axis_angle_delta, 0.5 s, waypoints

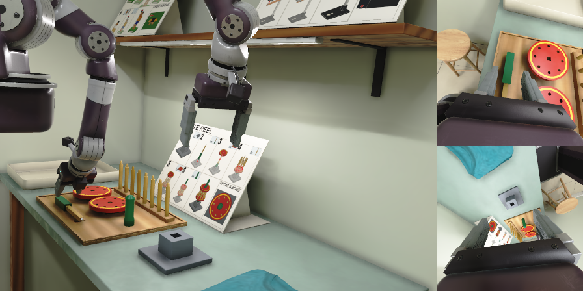R 390 -286 1103, 8 33 -94, -97 25 1, 94. L 315 300 852, -1 71 -70, 100 1 -1, 50. Base. Camera -96 -923 1225, 61 77 -17, 79 -61 7

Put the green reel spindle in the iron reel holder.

right position: 0.0 0.1 0.0
left position: -0.4 0.1 -4.4
base: 0.0 0.0 0.0
